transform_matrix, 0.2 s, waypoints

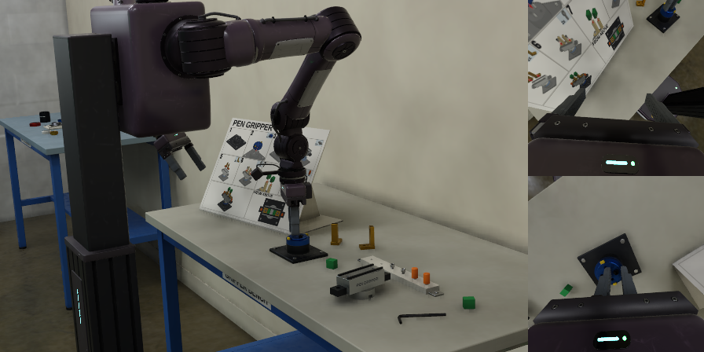R 376 -8 62, 0 0 -100, 36 93 0, 17. L 277 393 156, 37 -45 -82, -77 -64 0, 110. Base. Camera -551 -1636 621, 45 86 -22, 88 -47 -5
right matrix: -0.932 0.363 -0.003 0.376 0.363 0.932 -0.004 -0.008 0.002 -0.005 -1.000 0.062; gripper: 0.017
left matrix: 0.525 -0.769 0.366 0.277 -0.626 -0.640 -0.446 0.393 0.577 0.005 -0.817 0.156; gripper: 0.110
base: 0.000 0.000 0.000

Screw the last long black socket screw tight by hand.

right matrix: -0.931 0.364 -0.003 0.376 0.364 0.931 -0.003 -0.008 0.002 -0.004 -1.000 0.062; gripper: 0.000
left matrix: 0.524 -0.768 0.367 0.277 -0.626 -0.640 -0.446 0.393 0.577 0.004 -0.817 0.156
